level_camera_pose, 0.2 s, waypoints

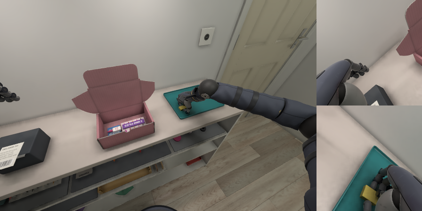R 132 454 461, 0 100 0, -41 0 91, 12, tips 17 27 106, 18 65 107, 6 44 73, -10 40 65, -22 39 59. L -392 209 202, 0 100 0, 25 0 -97, 96, tips 15 12 123, 21 -106 124, 4 -106 125, -13 -107 122, -28 -104 102. Base. Head -5 43. Camera 1273, 0 68 73, 100 0 0
R533613365500600500459500591012t500500500i500500500m500500500r500500500l500500500 L402552300500600500525500403096t500500500i500500500m500500500r500500500l500500500 B500500500 E500500

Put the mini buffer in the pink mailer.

R533613365500600500459500591000t500504498i501496498m500500497r500500497l501500497 L402552301
